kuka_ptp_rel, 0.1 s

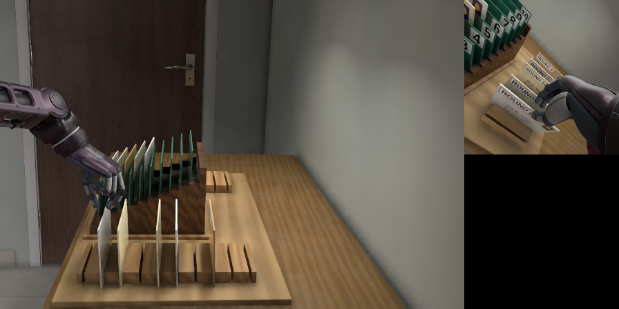R joints 111 71 -124 133 -131 61 -106, 436 -231 149, 0 0 -100, 100 0 0, 12, tips 13 27 104, 20 52 105, 5 52 105, -9 33 56, -18 33 50. Torso joints 653. Base. Camera 574 -1237 521, 10 96 -26, 100 -9 4

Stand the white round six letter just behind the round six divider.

PTP_REL {A1 -0.54, A2 -0.20, A3 -0.08, A4 -0.14, A5 -0.63, A6 -0.22, A7 0.42}
